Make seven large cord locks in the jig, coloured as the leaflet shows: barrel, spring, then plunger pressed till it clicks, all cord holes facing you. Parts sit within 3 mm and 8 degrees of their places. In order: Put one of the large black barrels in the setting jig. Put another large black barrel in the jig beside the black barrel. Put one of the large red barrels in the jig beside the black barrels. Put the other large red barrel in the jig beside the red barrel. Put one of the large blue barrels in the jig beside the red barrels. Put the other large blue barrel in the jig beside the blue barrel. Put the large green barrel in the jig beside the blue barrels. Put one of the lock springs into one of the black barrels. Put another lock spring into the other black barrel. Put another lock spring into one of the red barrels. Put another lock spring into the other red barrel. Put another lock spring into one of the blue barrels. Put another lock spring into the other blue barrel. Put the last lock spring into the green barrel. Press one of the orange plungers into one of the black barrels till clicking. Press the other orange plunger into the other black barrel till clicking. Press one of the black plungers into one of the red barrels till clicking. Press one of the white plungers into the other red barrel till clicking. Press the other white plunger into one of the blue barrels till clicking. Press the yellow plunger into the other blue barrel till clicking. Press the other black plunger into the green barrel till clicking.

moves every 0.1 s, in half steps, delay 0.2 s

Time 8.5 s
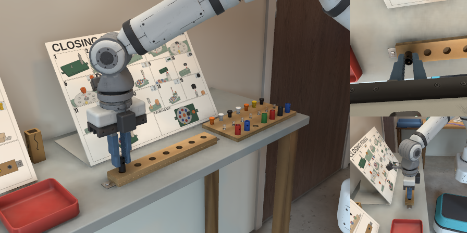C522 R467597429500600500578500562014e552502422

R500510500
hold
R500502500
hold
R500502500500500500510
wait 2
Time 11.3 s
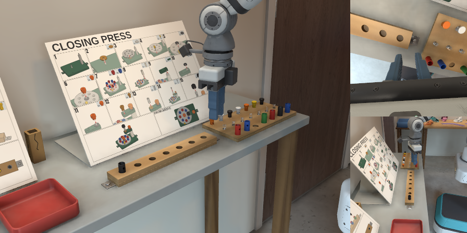C522 R523588470499600500547501588024e590475436

R586500565501484498500
R586500565501484498500
R586498565503484500500
R587500563501484498500
R584506561501484498500
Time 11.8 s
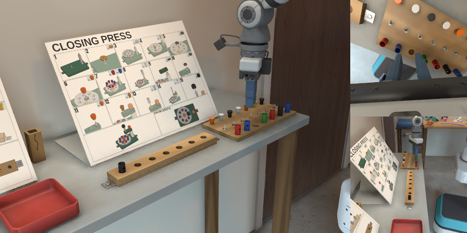C522 R547588487500600500533501594024e601471440

R575512557501484498500
R554520541501484498500
R532528524501484498500
R514520511
hold
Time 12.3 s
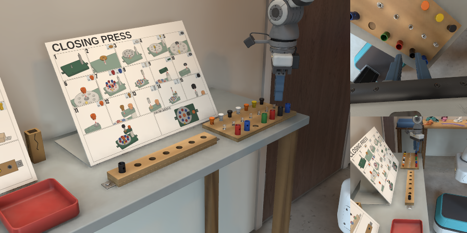C522 R568591502499600500518500598024e608471446

hold
hold
R498520499
R497536498
R498534499
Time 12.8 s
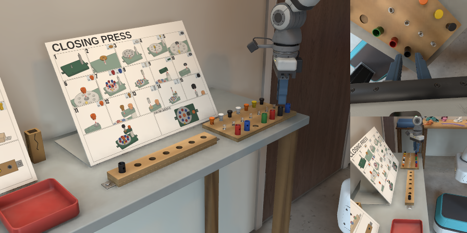C522 R570594503500600500514500599024e607472448

R500522500
R500510500
hold
hold
R500500500500500500476
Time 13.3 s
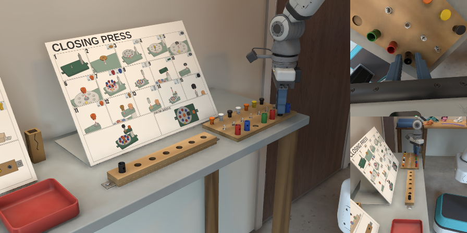C522 R569601503500600500514500599024e605474451

hold
hold
hold
hold
hold
hold
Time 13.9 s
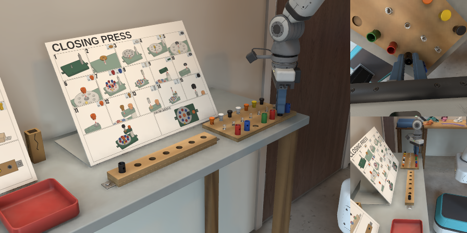C522 R569601503500600500514500599014e605474451

hold
R500480500
R497460498500502500500
R484444485500508500500
R463442472500514500500
R438458456500516500500
R419480441499516502500
